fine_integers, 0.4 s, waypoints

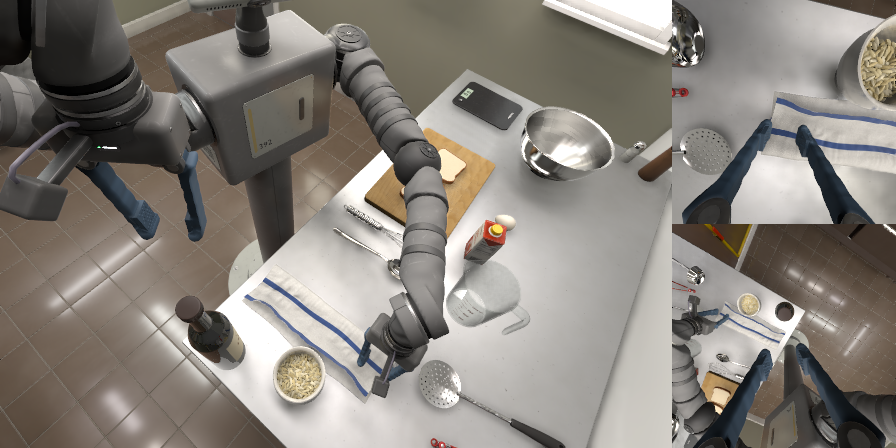R 365 -326 461, 4 -3 -100, -64 -77 0, 38. L 627 -147 53, 4 -17 -98, -97 -22 0, 39. Camera 630 -335 815, -36 39 -85, 64 76 8
36455,-32556,46149,29342,-10695,809,3802,62663,-14681,5347,23647,-18858,2127,3902

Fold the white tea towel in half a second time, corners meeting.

36457,-32549,46151,29340,-10692,810,3802,62565,-14654,1448,23651,-18860,2123,3902
